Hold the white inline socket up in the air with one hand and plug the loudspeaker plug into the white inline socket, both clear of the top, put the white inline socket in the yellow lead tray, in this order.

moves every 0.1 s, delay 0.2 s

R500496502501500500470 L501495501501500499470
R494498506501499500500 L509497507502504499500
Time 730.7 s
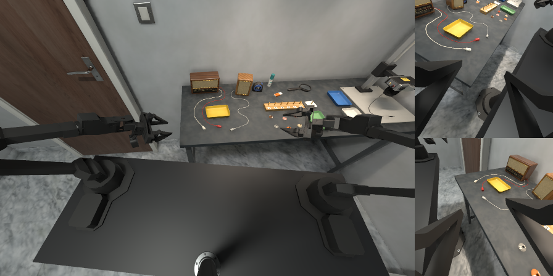C554 R582622364419545537528473592066 L454624359576550541552491415066

R484502513500497499500 L520500517504510500500
R470507520499493498500 L534504529507518501500
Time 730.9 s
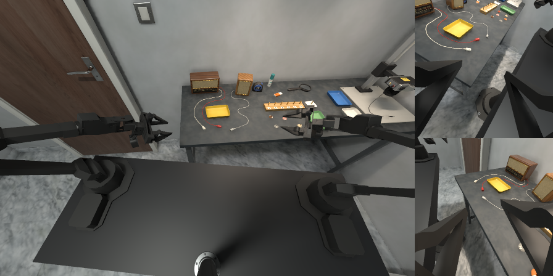C554 R582622364419545537528473592038 L454624359576550541552491415066

R458510526498490497500 L545508539508525502500
R450513529497488496500 L552514544509531503500
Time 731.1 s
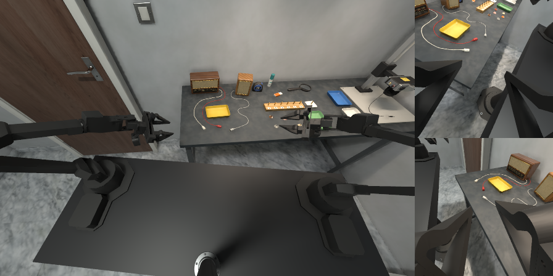C554 R580624365418546535526474593036 L457625361578551537546494411066

R446515531497487495500 L555519545510536504500
R446516532496485494500 L554523544511539506500
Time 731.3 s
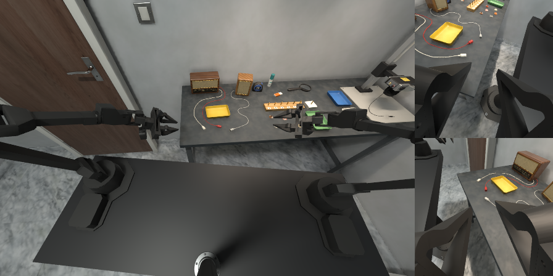C554 R573626368417548529519476595036 L464628367581551528533499406036

R447518531496484494500 L552526542510542508500
R449520531496483493500 L548528539510543511500
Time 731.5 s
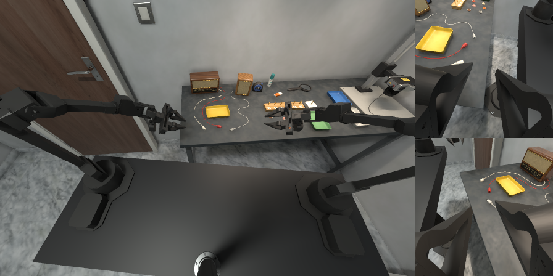C554 R565630372417551521512479597036 L472632374584553514513505401036

R451523532496482492500 L543529534509544513500
R453528530496481490500 L535530529509544514500
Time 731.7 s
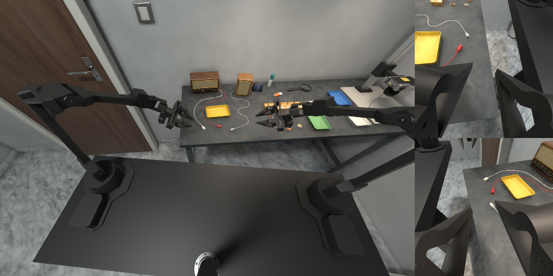C554 R557633377418555512503482598036 L481637381582557498490510401036

R456534529496480488500 L530532522508543515500
R462538524496479486500 L524531517506540515500
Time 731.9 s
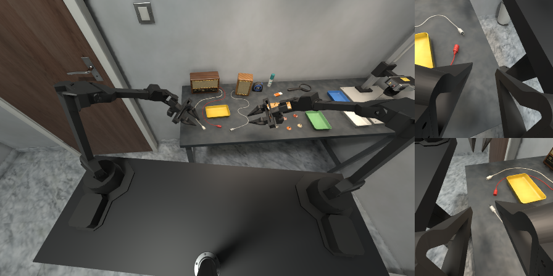C554 R549638381420559502493486599036 L487642386575563481467512407036

R468540520497479485500 L518529512505537516500
R478536515498481485500 L512523507503530514500
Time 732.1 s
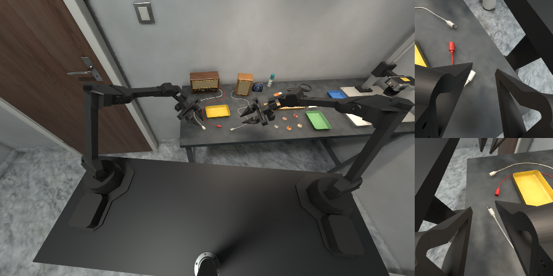C554 R542645385424565492481490598036 L491648390563570467445511417036

R487529511499484488500 L507516504502523511500
R494517508501489492500 L504508503502515507500
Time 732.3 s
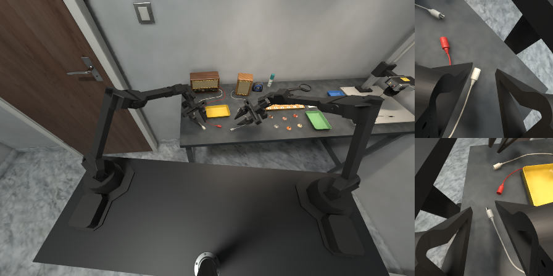C554 R539650387430569484473494596036 L493653391553574459432508427036

R497506506 L503500503
hold
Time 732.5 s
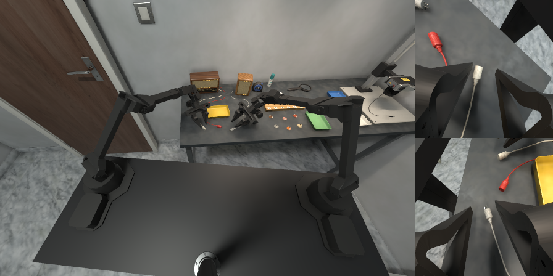C554 R536658389439575475461500592036 L494658391538579451420501440036

hold
R496494503 L503493502
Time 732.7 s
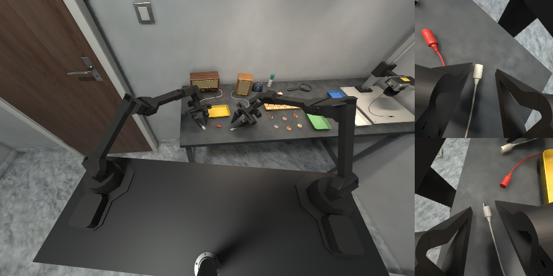C554 R536660389442577473459500591036 L494659392534580450418500443036

R496500504 L504498503501498499500
R496509504 L506503504501495499500
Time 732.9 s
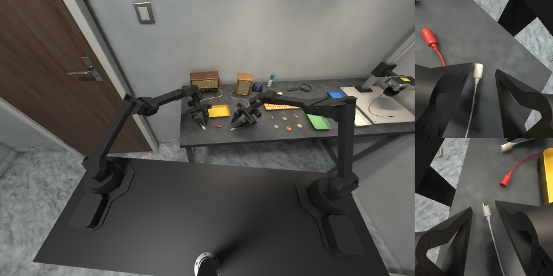C554 R536660389442577473459500591036 L494659392534580450418500443036

R497519503501499501500 L507509505501493499500
R498525501 L506512504500493499500
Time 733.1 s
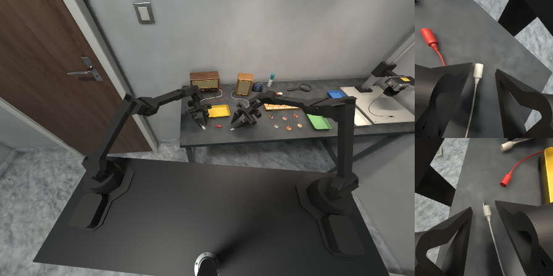C554 R536661389442577473458501591036 L494660392534580450418500443036

R497523501 L505512503
R497517501 L503508502
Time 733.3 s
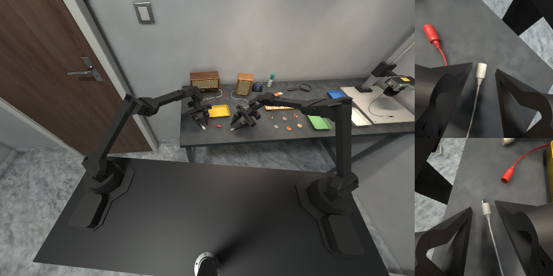C554 R536665389443577473458501591036 L495662393536580452420500440036

R497509500 L502503502501499498500
R497503500500500501500
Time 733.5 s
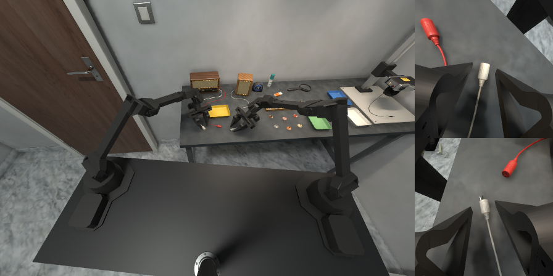C554 R536670389442577473457500590036 L496665393537580452422499438036

hold
L501495502501499499500
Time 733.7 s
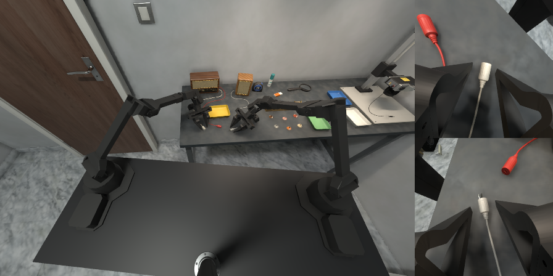C554 R536670390442577473458500591037 L496666393537580453422500438036

hold
R497502500
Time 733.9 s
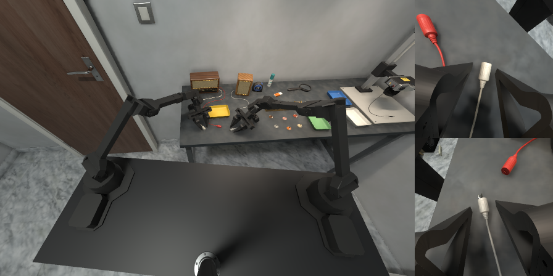C554 R536670390441576473458501591037 L496666393538579452422500438036

R495501502502498500500
R493499504503498500500
hold
R492500504
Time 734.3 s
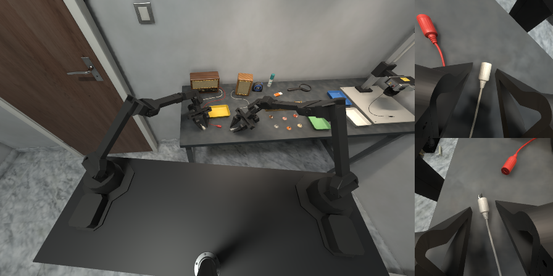C554 R536670390441576473458501591037 L496666393538579452422500438036

hold
hold
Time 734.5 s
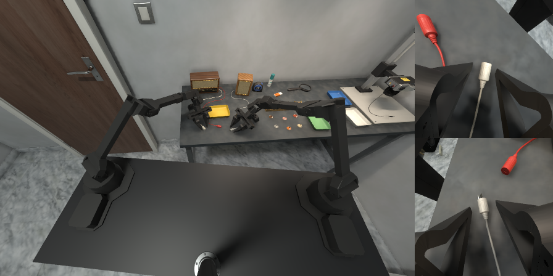C554 R536670390442577472458501591038 L496666393538579452422500438036

R494497504503499501462 L501495502501499500464
R495495504
R497490504502500501500 L503488503502500498500
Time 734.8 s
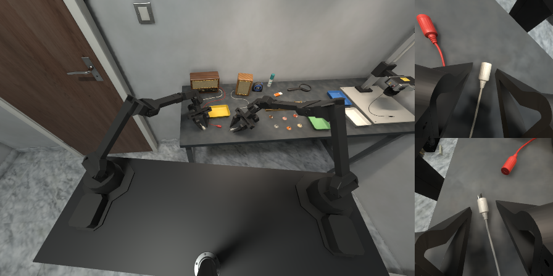C554 R536670390442577472458501591038 L496666393538579452422500438036

R498490504502501501519
hold
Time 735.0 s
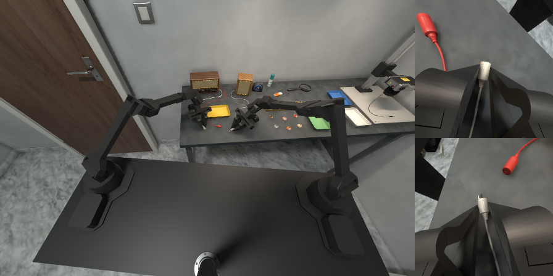C554 R536670390442576472457501590012 L496666393538580453422500437014

hold
R498490502
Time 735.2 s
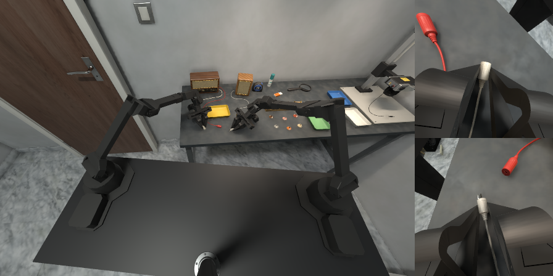C554 R536670390442576472457500590014 L496666393538580453422500438014

hold
R497487502
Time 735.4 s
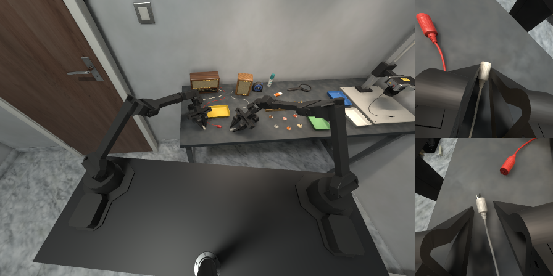C554 R536670390441576472458501591031 L496666393538579453422500438015

R496483501501500502500
R495481501
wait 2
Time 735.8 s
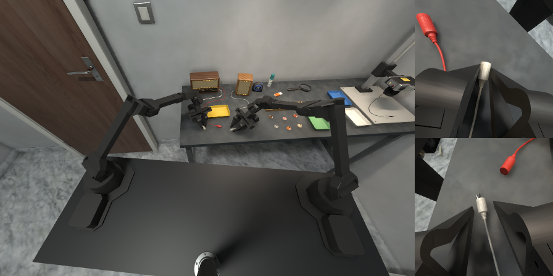C554 R536670390442576472458501591031 L496666393538579453422500438015

hold
R495482503503500503500
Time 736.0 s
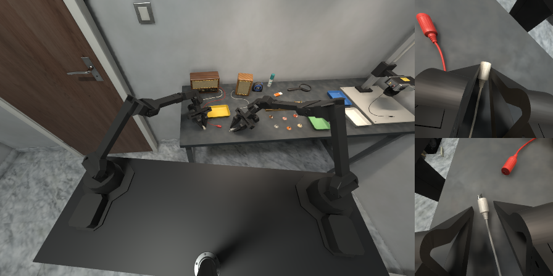C554 R536670389442576471458503591031 L496666393538579453422500438015

R494481503
R493480502503499503500
hold
R493481502
